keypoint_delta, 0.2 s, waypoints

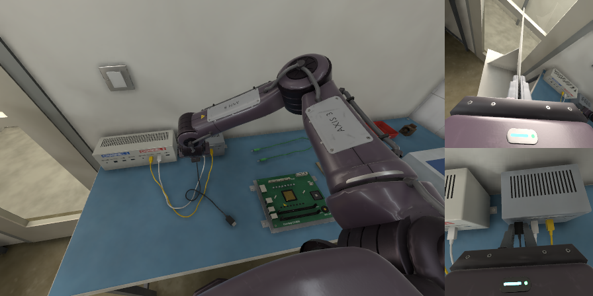R -113 536 486, -11 80 58, 98 1 18, 19. L -676 220 27, -30 63 71, 72 -34 61, 3. Base. Head -25 46. Camera 598, 0 72 69, 100 0 0

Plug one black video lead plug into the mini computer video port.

R500500498491501497511501501 L500499498498501499504498504 B500500500
